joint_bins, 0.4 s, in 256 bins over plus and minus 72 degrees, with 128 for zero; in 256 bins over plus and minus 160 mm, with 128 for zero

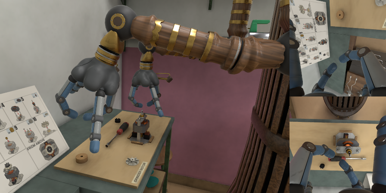R joints -48 -7 22 102 2 -95 -19, 455 -78 159, 2 -1 -100, 69 72 0, 24, tips 0 -24 163, 141 0 162, 0 19 163, -146 0 158. L joints -4 -16 13 118 1 -78 39, 522 346 247, 41 10 -91, -61 -71 -35, 16, tips 0 18 163, 145 0 159, 0 -17 162, -144 0 159. Torso joints 777. Base. Camera 199 815 471, 26 -93 -27, -96 -29 4

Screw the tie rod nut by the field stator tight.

128 129 128 125 129 129 130 21 128 131 126 127 128 129 128 125 126 131 128 131 128 128 128 128 128 128 128 20 128 128 128 128 128 128 128 128 128 128 128 128 128 128 128 128
